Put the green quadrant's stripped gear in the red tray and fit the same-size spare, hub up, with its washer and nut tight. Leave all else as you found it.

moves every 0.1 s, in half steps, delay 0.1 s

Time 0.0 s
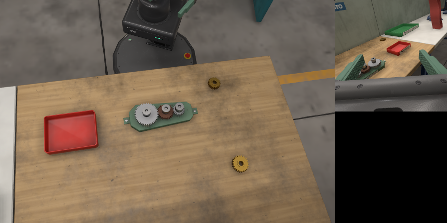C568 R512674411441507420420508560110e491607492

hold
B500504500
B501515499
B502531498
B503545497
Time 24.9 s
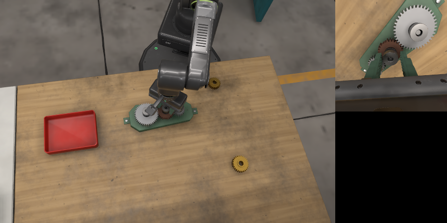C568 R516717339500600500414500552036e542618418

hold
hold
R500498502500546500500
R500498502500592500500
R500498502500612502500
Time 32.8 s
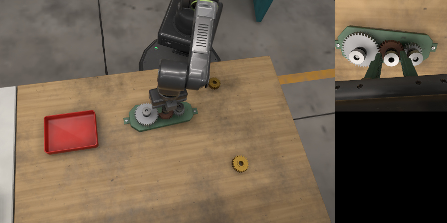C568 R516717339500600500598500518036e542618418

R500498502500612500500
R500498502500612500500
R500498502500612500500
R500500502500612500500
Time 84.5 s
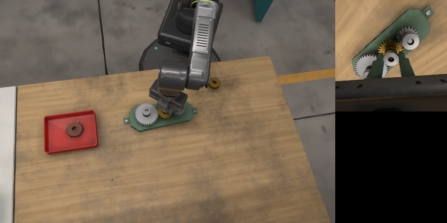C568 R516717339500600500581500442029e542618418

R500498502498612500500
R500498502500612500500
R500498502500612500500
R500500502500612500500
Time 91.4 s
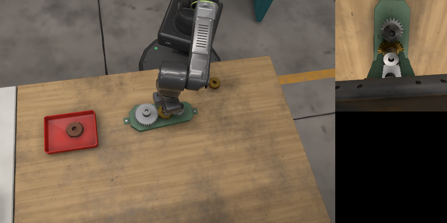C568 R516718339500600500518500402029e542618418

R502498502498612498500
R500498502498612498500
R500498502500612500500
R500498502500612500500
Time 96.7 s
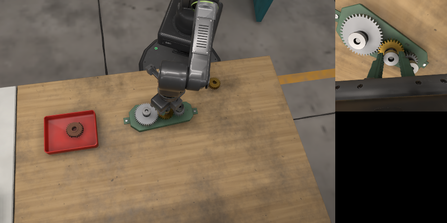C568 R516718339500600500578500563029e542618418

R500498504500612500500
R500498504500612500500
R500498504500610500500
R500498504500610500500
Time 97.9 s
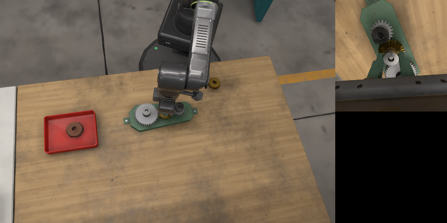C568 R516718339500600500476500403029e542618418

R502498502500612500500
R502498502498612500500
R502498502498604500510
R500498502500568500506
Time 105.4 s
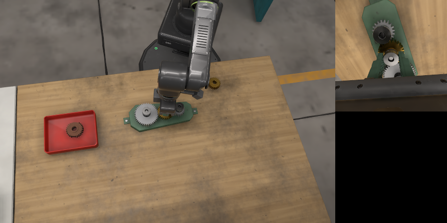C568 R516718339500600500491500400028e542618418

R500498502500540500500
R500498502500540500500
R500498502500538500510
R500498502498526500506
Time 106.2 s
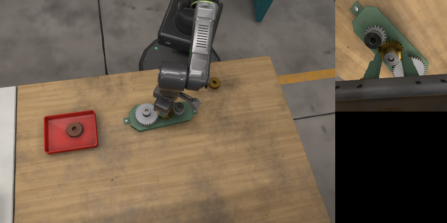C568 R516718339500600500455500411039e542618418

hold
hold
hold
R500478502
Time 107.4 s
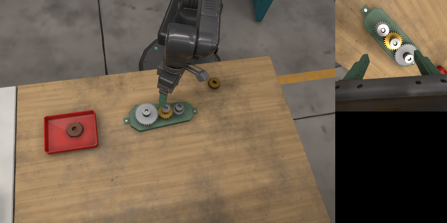C568 R517699346495598480455480413101e545610438

R510466536470500507506
R507472530476500505500
R505480520484500503500
R500490510492500502500
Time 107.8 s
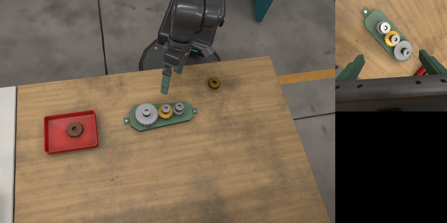C568 R519692352491592461456461419110e547607457

R500498504
hold
hold
hold
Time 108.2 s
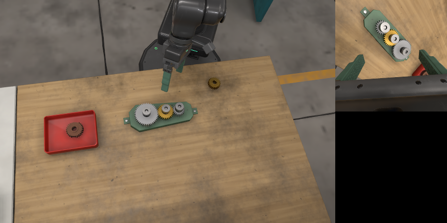C568 R519692353490591459457459420110e548606461

hold
hold
hold
hold
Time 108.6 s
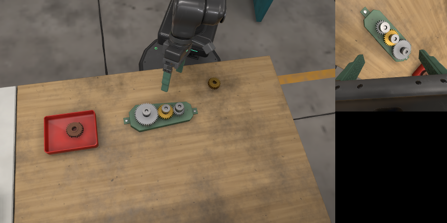C568 R519692353490591459457459420110e548606461

hold
hold
hold
hold
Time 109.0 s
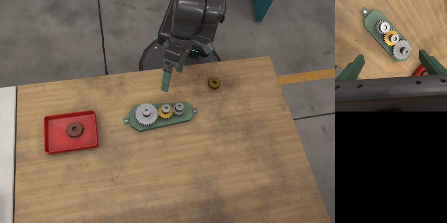C568 R519692353490591459457459420110e548606461

done
